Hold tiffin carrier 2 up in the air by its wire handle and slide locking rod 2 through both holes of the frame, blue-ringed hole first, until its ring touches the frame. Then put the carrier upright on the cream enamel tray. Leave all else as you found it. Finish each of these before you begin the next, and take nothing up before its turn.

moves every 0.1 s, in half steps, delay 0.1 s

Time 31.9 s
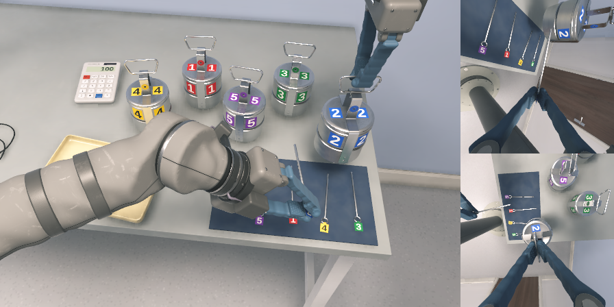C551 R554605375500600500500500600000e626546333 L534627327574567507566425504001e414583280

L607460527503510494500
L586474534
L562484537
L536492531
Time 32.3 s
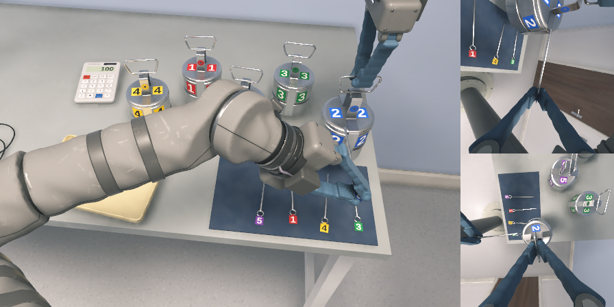C551 R554605375500600500500500600000e626546333 L551620331577564502564423498001e425585296

L517496524500500500500
hold
L501500508
hold
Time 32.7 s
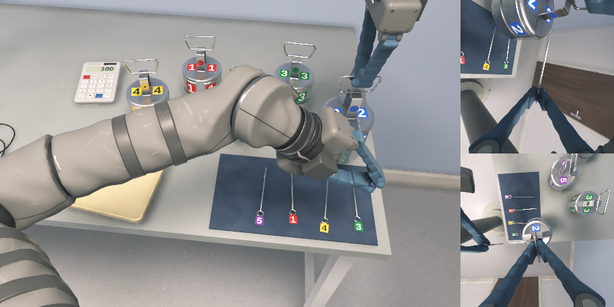C551 R554605375500600500500500600000e626546333 L555619335577564502564423498001e429586300

hold
L500500500
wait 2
L501502504502496500500
L505502509502490498500
L504502513
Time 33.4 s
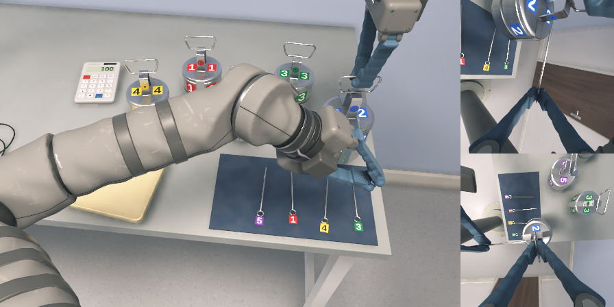C551 R554605375500600500500500600000e626546333 L555619335577564502564423498001e429586301

L504500517502494498500
L502500514
L501500510
hold
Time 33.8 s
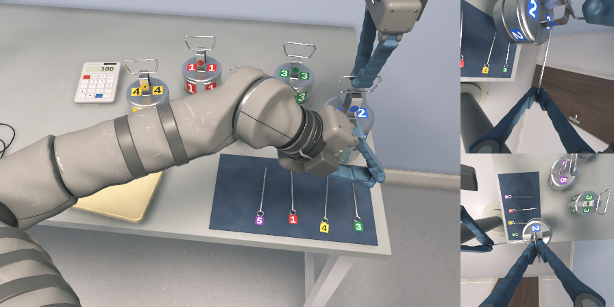C551 R554605375500600500500500600000e626546333 L556619338577564506564423499001e430586301

hold
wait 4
L500500502
L499500504
L499500508
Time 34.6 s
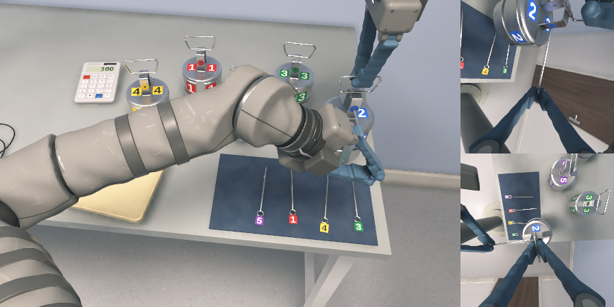C551 R554605375500600500500500600000e626546333 L556619338577563506564423499001e430586301

L501500510
L500500512
L502500518e505492509
L501500526
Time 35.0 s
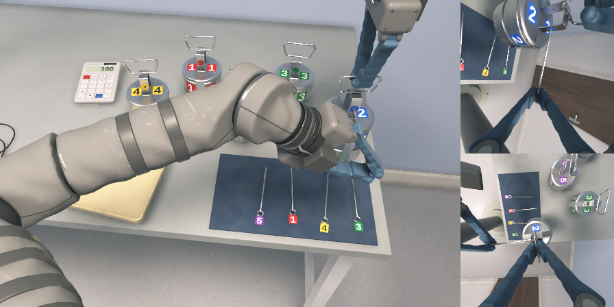C551 R554605375500600500500500600000e626546333 L556619339577563506564423499001e430586301

L500498530
L500500532
L499500522
hold
